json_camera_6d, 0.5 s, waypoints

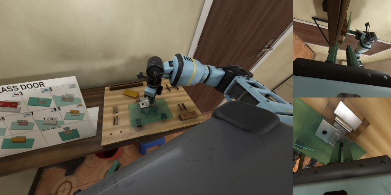R 31 19 552, -1 67 74, 42 -67 61, 8. L -122 274 396, 40 -68 61, -1 -67 -74, 24. Base. Head -27 48. Camera 1364, 0 -67 -74
{"right": {"position": [0.031, 0.019, 0.552], "rotation": [-0.907, -0.318, 0.275, 0.420, -0.668, 0.614], "gripper": 0.008}, "left": {"position": [-0.122, 0.274, 0.396], "rotation": [-0.918, -0.288, 0.273, -0.011, -0.671, -0.742], "gripper": 0.024}, "base": [0.000, 0.000, 0.000], "head": [-0.470, 0.836]}

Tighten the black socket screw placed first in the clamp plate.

{"right": {"position": [0.032, 0.019, 0.552], "rotation": [0.040, -0.743, 0.668, 0.999, 0.035, -0.021], "gripper": 0.000}, "left": {"position": [-0.122, 0.274, 0.396], "rotation": [-0.918, -0.288, 0.273, -0.010, -0.671, -0.742], "gripper": 0.024}, "base": [0.000, 0.000, 0.000], "head": [-0.468, 0.836]}
